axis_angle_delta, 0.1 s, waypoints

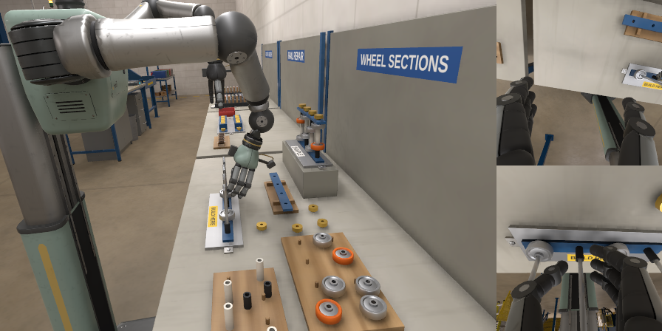R 423 -18 79, -43 -2 -90, 4 -100 0, 33, tips 0 -26 145, 23 24 146, 0 25 147, -23 23 146. L 425 331 301, 0 0 -100, 0 -100 0, 126, tips 0 76 145, 23 -74 147, 0 -74 147, -23 -74 147. Base. Camera 332 -915 488, 15 93 -35, 98 -17 -5

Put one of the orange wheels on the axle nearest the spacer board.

right position: 3.8 -3.6 2.6; rotation: 0.02 -0.99 -0.13 7.8; gripper: 6.2; thumb: 0.0 -1.7 0.0; index: 0.0 1.5 0.0; middle: 0.0 1.5 0.0; ring: 0.0 1.7 0.0
left position: 0.0 0.0 0.0; rotation: -0.14 0.99 0.02 0.3
base: 0.0 0.0 0.1
